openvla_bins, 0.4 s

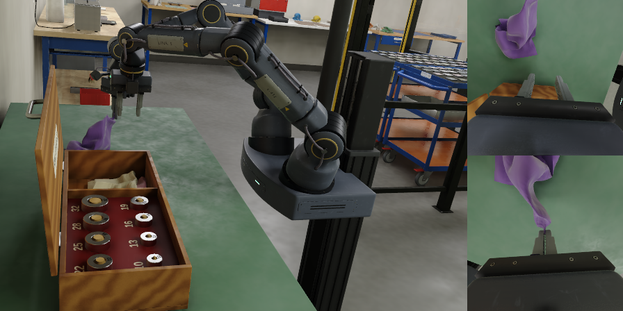R -392 -136 1614, -12 92 37, -82 -30 48, 2. L -306 -130 1409, -17 84 51, 95 1 31, 43. Base. Camera 616, 12 -92 -37

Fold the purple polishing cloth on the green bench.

134 125 140 122 169 144 7 128 128 128 128 128 128 99 128 128 128
